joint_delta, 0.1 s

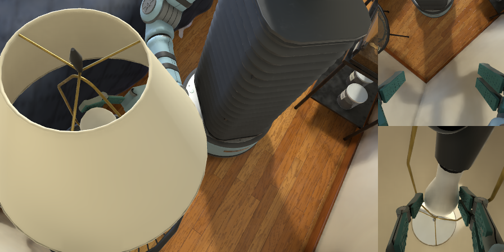R joints -2 41 93 -91 -65 101, 400 -569 1067, 44 -66 61, 88 47 -13, 66. L joints 105 -14 3 4 -107 15, 537 85 1085, 0 0 -100, 0 100 0, 120. Torso joints 302. Camera 604 -533 1534, -35 21 -91, 20 97 15

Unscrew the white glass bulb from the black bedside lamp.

R499502500499503503501 L496501507500496500500
